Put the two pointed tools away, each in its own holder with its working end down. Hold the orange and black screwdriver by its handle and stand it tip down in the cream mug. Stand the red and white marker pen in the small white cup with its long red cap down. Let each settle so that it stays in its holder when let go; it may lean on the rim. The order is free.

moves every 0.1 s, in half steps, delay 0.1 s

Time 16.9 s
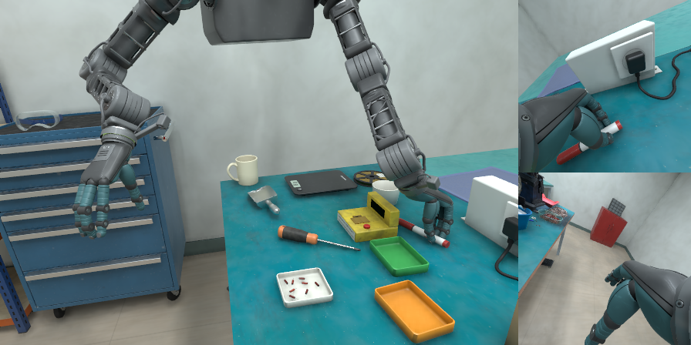C521 R432564380507599489474491404096t515488623i521606624m504606625r487607622e389502486 L599604409503598482410495457013t515467625i521439626m504440625r487441622e578513487

Lt500483494
Li499510496
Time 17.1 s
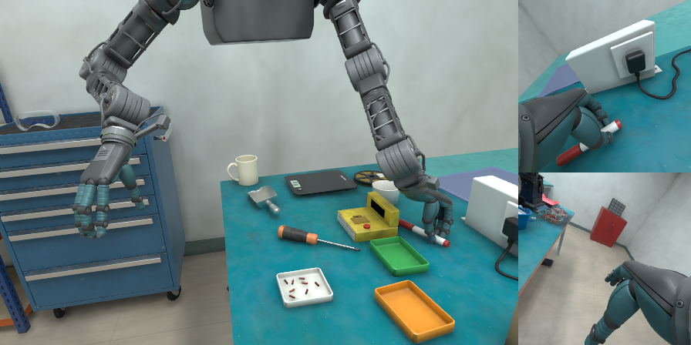C521 R432564380507599489474491404096t515488623i521606624m504606625r487607622e389502486 L599604409503598482410495457011t516466624i521439625m504440625r487441622e578513487

Lr501503499
hold
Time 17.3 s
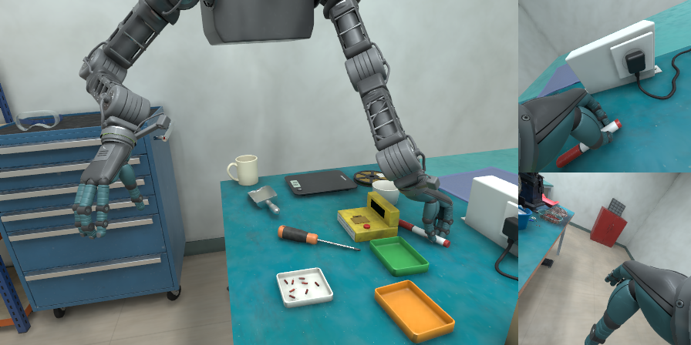C521 R432564380507599489474491404096t515488623i521606624m504606625r487607622e389502486 L599604408503598482410495457011t516465624i520439625m504440625r487442622e578513487

hold
Le489502502
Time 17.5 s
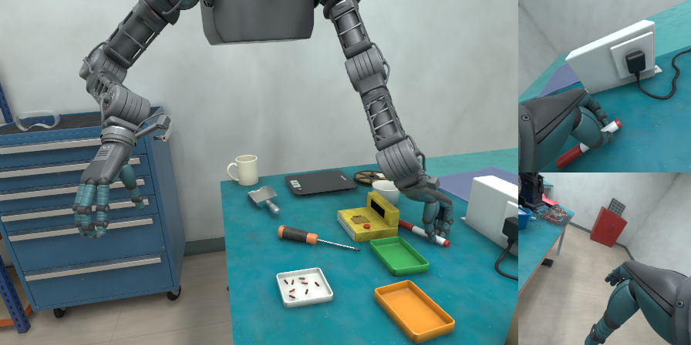C521 R432564380507599489474491404096t515488623i521606624m504606625r487607622e389502486 L599604409503598482410495457011t516465624i520439625m504440625r488442622e578513487

Le481506503
L498502500e479506505
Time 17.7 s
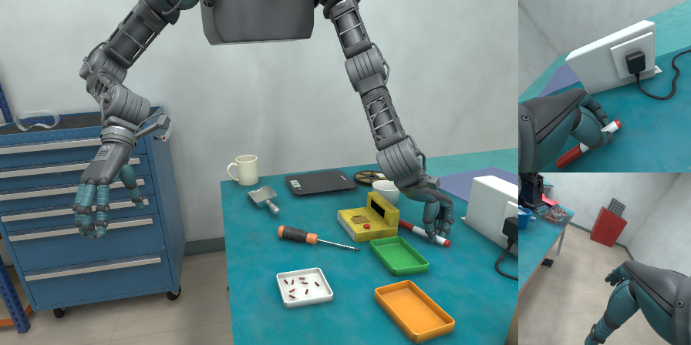C521 R432564380507599489474491404096t515488623i521606624m504606625r487607622e389502486 L599604408503598482410495457011t516465624i520439625m504440625r488442622e577513487

Le479506503
Le479504503
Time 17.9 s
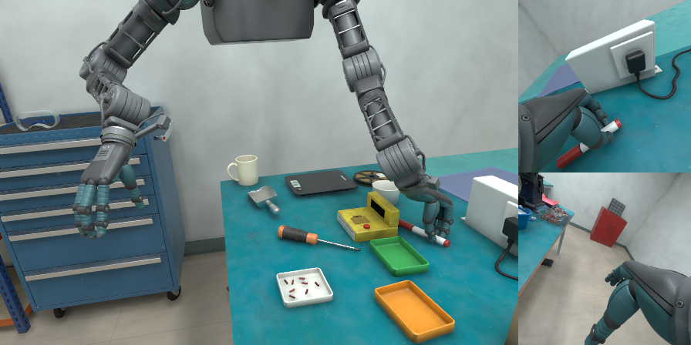C521 R432564380507599489474491404096t515488623i521606624m504606625r487607622e389502486 L599604408503598482410495457011t516465624i520439625m504440625r488442622e574514487

L498498500
L498484502t499484495i500510497e489512514
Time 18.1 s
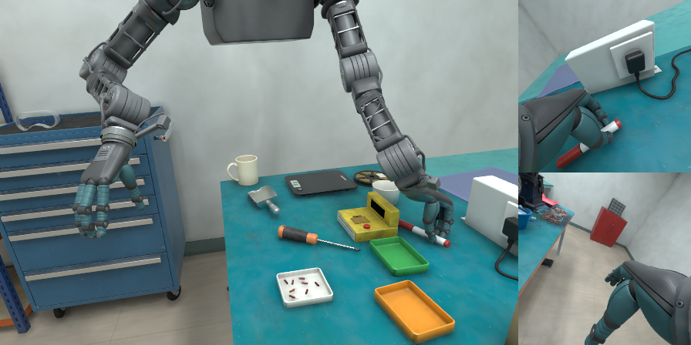C521 R432564380507599489474491404096t515488623i521606624m504606625r487607622e389502486 L599604408503598482410495457011t516465624i520439625m504440625r488442622e572514487

L500466502e493522529
L497444506498504502500e502534551
